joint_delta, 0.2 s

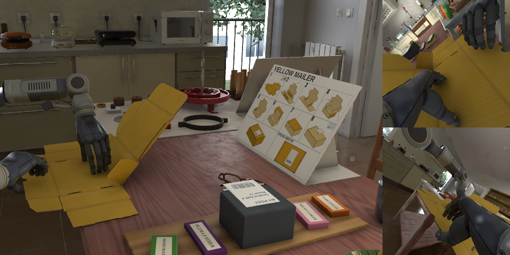R joints -27 -21 10 94 94 -36 -100, 362 7 774, 38 51 -77, 46 62 64, 37, tips 20 18 125, 21 70 126, 4 70 125, -13 70 122, -27 73 109. L joints 9 33 -18 60 47 -82 -77, 528 86 765, 1 -2 -100, -15 99 -2, 94, tips 14 9 124, 21 -101 125, 4 -100 124, -13 -101 122, -27 -98 106. Torso joints 582. Base. Camera 392 -1042 1219, 36 89 -30, 93 -37 1

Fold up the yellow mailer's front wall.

R482513517556395514632488t494507499i500500500m500500500r500501500l500501500 L497500497484495505498501t501499500i500500500m500497502r500500500l499497498 T499 B500500500
